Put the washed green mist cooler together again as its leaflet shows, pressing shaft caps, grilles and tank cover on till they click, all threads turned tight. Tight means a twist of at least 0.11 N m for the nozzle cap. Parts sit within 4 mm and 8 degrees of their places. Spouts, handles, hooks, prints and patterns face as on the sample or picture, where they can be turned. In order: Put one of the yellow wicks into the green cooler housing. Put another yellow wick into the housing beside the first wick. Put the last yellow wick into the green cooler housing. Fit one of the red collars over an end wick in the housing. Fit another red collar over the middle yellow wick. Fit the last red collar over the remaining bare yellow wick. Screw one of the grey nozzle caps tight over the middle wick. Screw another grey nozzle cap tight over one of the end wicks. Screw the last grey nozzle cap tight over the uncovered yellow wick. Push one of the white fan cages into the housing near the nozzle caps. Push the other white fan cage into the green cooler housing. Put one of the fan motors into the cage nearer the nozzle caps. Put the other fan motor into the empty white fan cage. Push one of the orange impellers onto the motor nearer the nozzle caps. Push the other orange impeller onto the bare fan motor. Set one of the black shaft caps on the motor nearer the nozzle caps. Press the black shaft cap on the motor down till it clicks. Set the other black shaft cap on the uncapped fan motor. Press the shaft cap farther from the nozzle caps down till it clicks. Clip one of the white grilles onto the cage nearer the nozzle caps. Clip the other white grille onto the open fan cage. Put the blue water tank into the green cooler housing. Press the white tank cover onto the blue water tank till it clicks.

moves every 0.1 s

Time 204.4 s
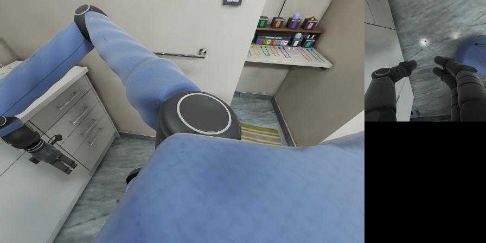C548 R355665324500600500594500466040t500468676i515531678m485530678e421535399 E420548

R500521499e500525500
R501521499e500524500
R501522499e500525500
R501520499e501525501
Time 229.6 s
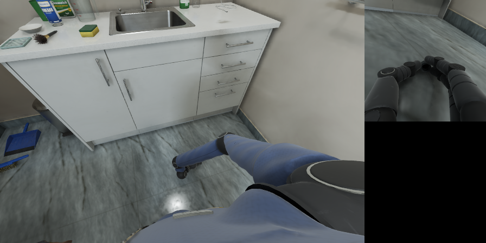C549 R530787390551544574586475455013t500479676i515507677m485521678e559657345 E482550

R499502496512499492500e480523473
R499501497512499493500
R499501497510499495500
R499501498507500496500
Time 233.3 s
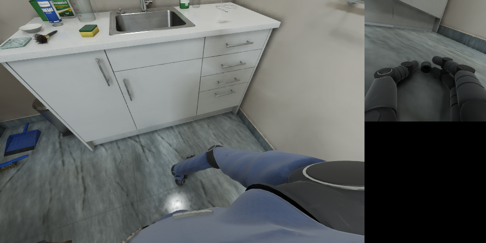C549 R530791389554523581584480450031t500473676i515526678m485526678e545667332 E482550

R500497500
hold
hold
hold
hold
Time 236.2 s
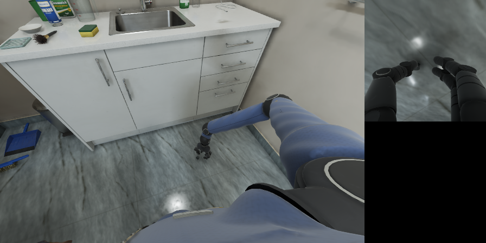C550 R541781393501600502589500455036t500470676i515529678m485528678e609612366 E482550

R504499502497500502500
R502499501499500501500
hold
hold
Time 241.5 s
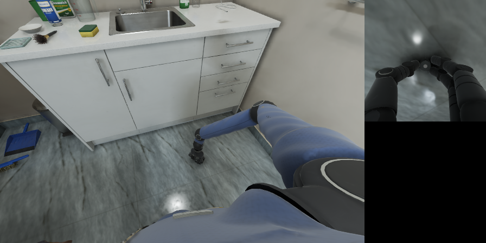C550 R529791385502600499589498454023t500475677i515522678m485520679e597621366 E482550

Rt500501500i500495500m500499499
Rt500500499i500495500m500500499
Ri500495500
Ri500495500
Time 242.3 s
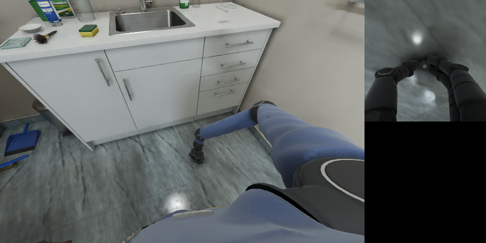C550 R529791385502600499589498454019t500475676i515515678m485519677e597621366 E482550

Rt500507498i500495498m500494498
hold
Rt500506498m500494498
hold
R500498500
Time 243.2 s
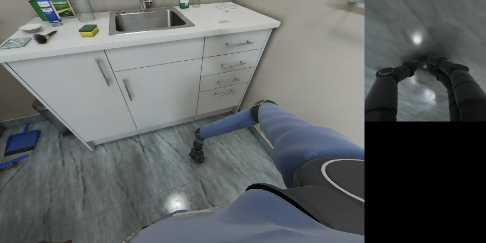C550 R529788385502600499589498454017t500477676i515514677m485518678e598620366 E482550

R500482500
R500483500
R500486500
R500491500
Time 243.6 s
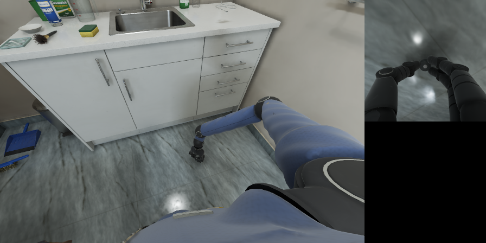C550 R529782385502600500589498454017t500477676i515514677m485518678e601616367 E482550

hold
R500498499
hold
hold
R500496500
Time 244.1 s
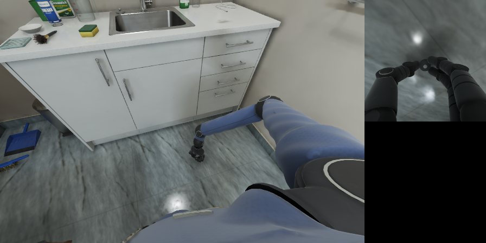C550 R529781385502600499589498454017t500477676i515514677m485518678e602615368 E482550

R500491500
R499484499500499500500
R497477499
R496469499500498500500
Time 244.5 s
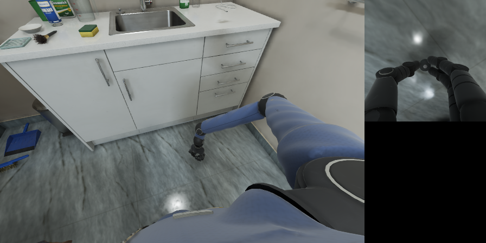C550 R528773384502600499589498455017t500477676i515514677m485518678e604612368 E482550

R496463499500496500500
R495457498500494500500m500493498
R494452498499492500500t500508497i500495498m500492497e508472509
R495450498499490500500t500509497i500494498m500491497e508470509
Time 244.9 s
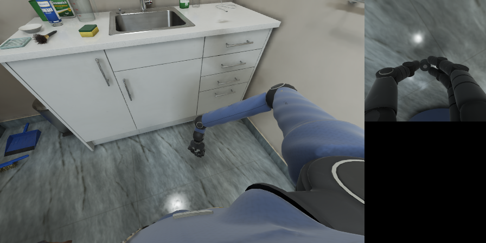C550 R526757384501600500593499463017t500477676i515514677m485518678e609601371 E482550

R494450498500490500500i500493498e508471507
R494450498500490500500t500509497
R495450498499490500500m500491497
R495450498499489499500
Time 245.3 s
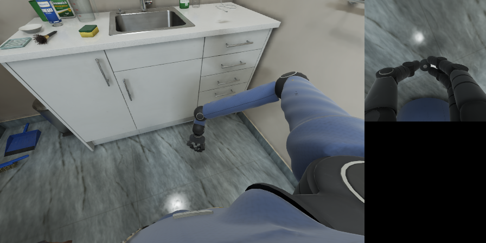C550 R524733383501600501598500479016t500477676i515513678m485518678e614589373 E482550

R494449498499489499500
R493449498499490500500
R494450498499490500500e503471505
R494450498499490500500
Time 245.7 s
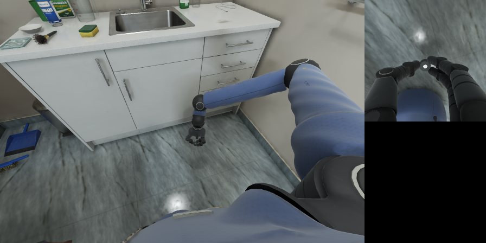C550 R522712382500600501600500495016t500477676i515513678m485518678e617576375 E482550

R494450498499490499500
R494449498499490499500
R494449498500489500500
R494450498500490500500e504473501
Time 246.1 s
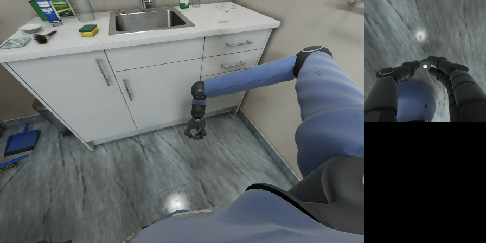C550 R520690381500600501599500511016t500477676i515513678m485518678e619565376 E482550

R494449498499490500500e500470502
R494450498499490499500
R494450498499490499500
R494451497499490500500
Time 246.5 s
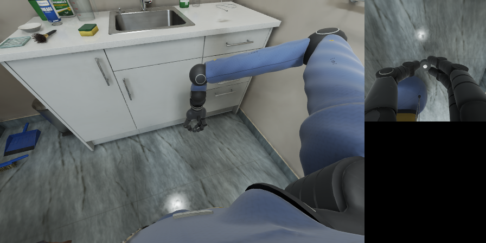C550 R517668381500600501597500525016t500477676i515513678m485518678e620551376 E482550

R494451498499490500500e500471499
R495456498499492500500e498462499
R495460498500494499500e493454500
R496466498500496499500e495456498
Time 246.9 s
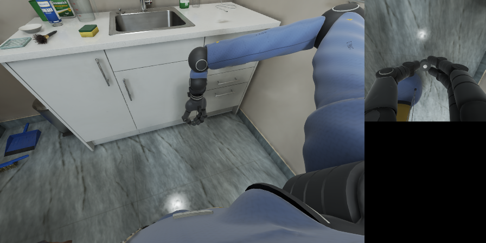C550 R516651380500600501593500536016t500477676i515513678m485518678e619536376 E482550

R496470499499497500500e495461496
R497477498e495470496
R497481499e497480497
R498487499e499492498
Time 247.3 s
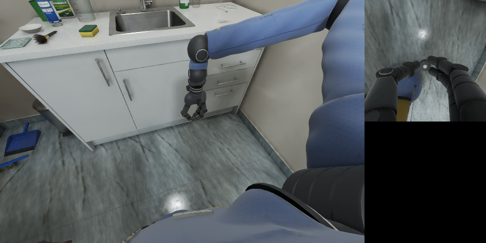C549 R514642380500600500593500538016t500477676i515513678m485518678e616522374 E482550

R499492499e502497498
hold
hold
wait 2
R500498500
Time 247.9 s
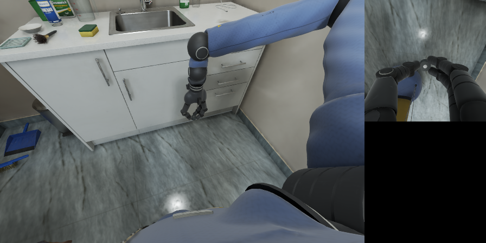C550 R514640379500600500593500538016t500477676i515513678m485518678e616520374 E482550

R500496500
R499494499e501497500
R499491499e501494500
R499487499e501490500
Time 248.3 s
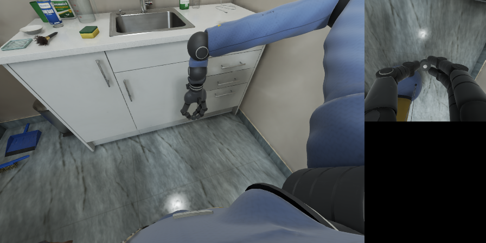C550 R514640380500600500593500538016t500477676i515513678m485518678e616520374 E482550

R500485499e502488500
R500481499e502484500
R500479499m500490496e502482500
R499476499e502480500
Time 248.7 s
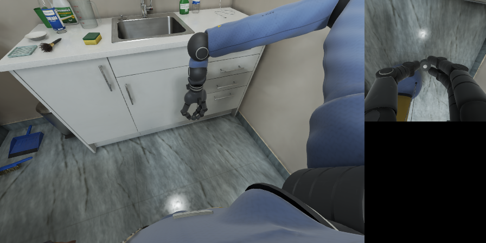C550 R514641379500600500593500538016t500477676i515513678m485518677e616522374 E482550

R499473499e502478499
R500472499t500506499i500497499m500493498e502478498
R500475499e502480499
R499477499e502481500
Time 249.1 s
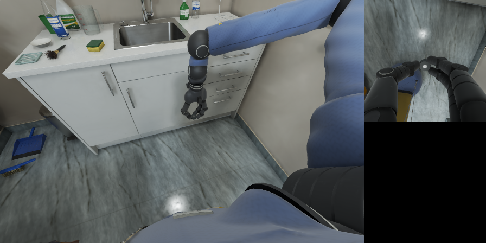C550 R514639379500600500593500538017t500476676i515513678m485518677e617521373 E482550

R499476499e502479500
R500477499e502480500
R500475499e502479499
R499477499e502480500
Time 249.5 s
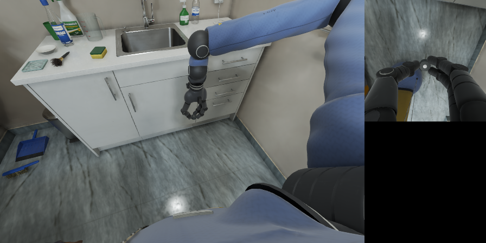C550 R514639379500600500593500538017t500476676i515513678m485518678e617521373 E482550

R499477499e501480500
R499477499e502480500
R500476499e502480499
R500477499e502481499
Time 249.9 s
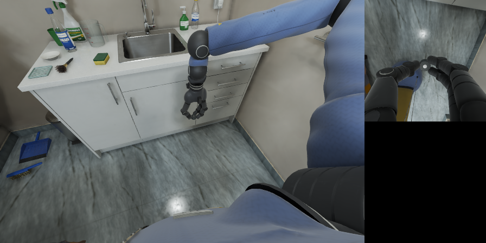C550 R514639379500600500593500538017t500476676i515513678m485518678e617521373 E482550

R499478499e502481500
R499478499e502481500
R499476499e502479499
R500478499e502482499
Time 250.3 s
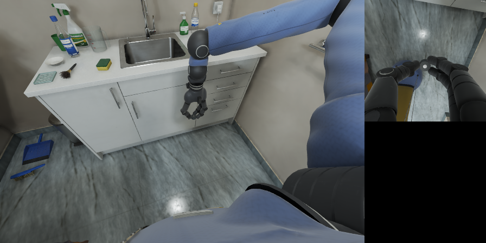C550 R514639379500600500593500538017t500476676i515513678m485518678e616520373 E482550

R500479499e502483500
R499478499e502481500
R499476499e502479499
R499477498e502481499
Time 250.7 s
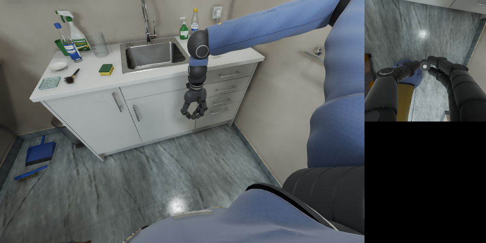C550 R514639379500600500593500538017t500476676i515513678m485518678e616520373 E482550

R499479498e502483499
R500481499e502485500
R500479499e502483500
R499477499e502480500
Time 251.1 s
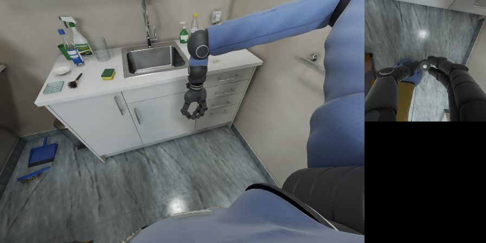C550 R514639379500600500593500538017t500476676i515513678m485518678e616521373 E482550

R499477499e502480500
R499477499e502480499
R499478499e502481499
R500479498e502482499
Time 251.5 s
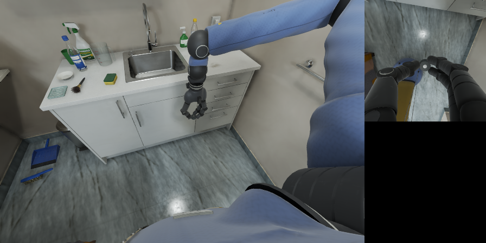C550 R514639379500600500593500538017t500476676i515513678m485518678e616520373 E482550

R500479499e502483500
R499477499e502481500
R499476499e502480499
R499478498e502481499
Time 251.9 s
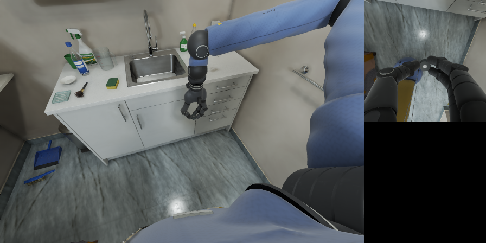C550 R514639379500600500593500538017t500476676i515513678m485518678e616520373 E482550

R499479498e502483499
R499480499e502484499
R500482499e503485499
R500482499e503485500
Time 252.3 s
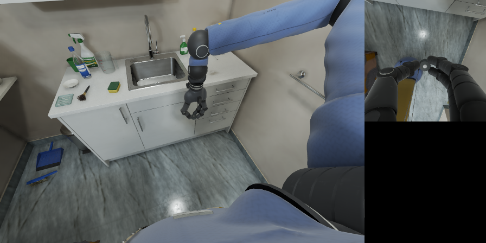C550 R514639379500600500593500538017t500476676i515513678m485518678e616520373 E482550

R499482499e502484501
R499485499e501486501
R499489498e502491500
R499493498e503496499
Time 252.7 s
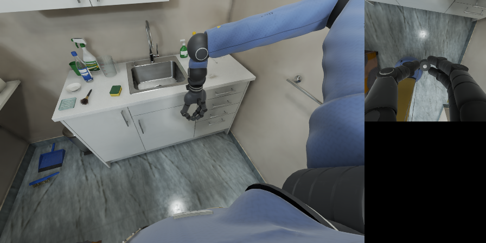C549 R514641379500600500593500538017t500476676i515513678m485518678e616521374 E482550

R500495499
hold
hold
R499498498
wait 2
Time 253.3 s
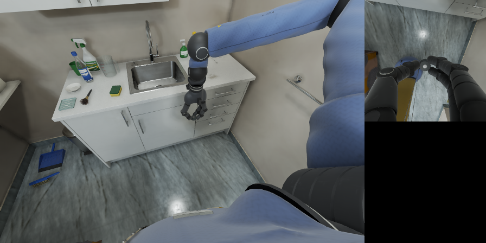C550 R514640379500600500593500538017t500476676i515513678m485518678e616520373 E482550

B497501505
B490504515
B480508528
B471511541
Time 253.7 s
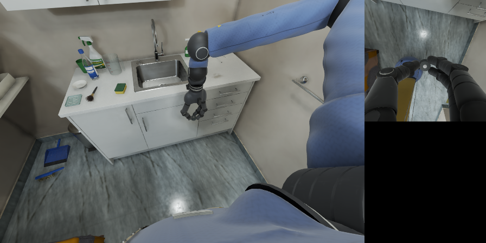C550 R514641378500600499593501538017t500476676i515513678m485518678e615520372 E482550

B463514552
B456516561
B451517568
B448518573
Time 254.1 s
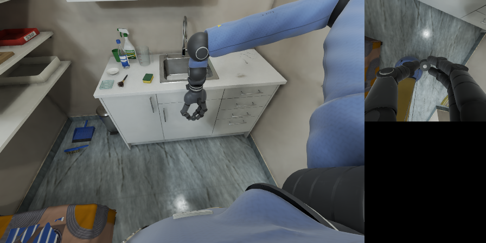C550 R514640378500600500593500538017t500476676i515513678m485518678e612520373 E482550

B447519576
R499499499501500500500 B448519574
B450518570
B454516565
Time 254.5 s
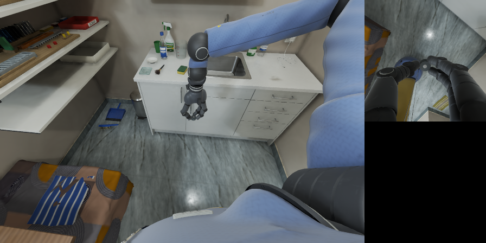C550 R514640379500600500593500538017t500476676i515513678m485518678e616520373 E482550

B461514555
R501499500 B468512545
B477509533
B487505519
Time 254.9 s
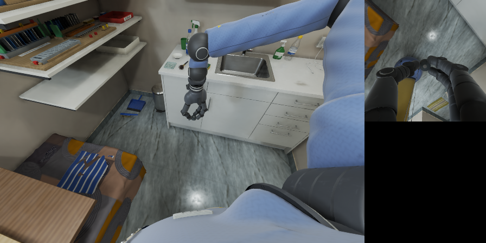C549 R515640380500600501593500538017t500476676i515513678m485518678e617520375 E482550

Rt500507497i500498499 B494503509
B495507510
B491515522
B484523537
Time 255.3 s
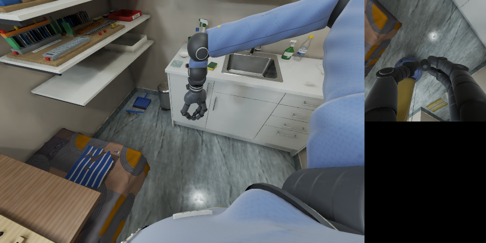C550 R513641379499600500593501538017t500477676i515514678m485518678e614520372 E482550

Ri500497499 B478531549
B472537559
B468542567
B466545572
